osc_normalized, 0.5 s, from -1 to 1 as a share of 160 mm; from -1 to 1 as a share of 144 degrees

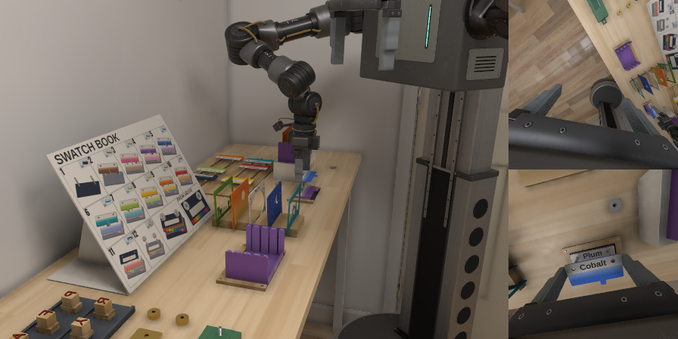R 322 -171 70, 0 0 -100, -69 -72 0, 100. L 551 350 440, 0 0 -100, 0 -100 0, 110. Base. Camera 1027 947 494, -42 -86 -30, -90 44 0

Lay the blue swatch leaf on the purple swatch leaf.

[-0.004, -0.005, -0.070, 0.000, 0.000, 0.000, -0.75, 0.000, 0.000, 0.000, 0.000, 0.000, 0.000, -1.00, 0.000, 0.000, 0.000]
